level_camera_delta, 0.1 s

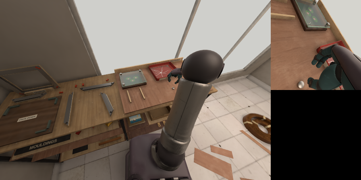R 301 513 516, 0 100 0, -81 0 58, 32, tips 15 23 124, 23 70 125, 6 71 125, -10 40 66, -21 39 60. Base. Camera 610, 0 77 64, 100 0 0

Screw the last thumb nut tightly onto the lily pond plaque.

R528536490500487500499t500500500i500500500m500500500r500500500l500500500 B500500500
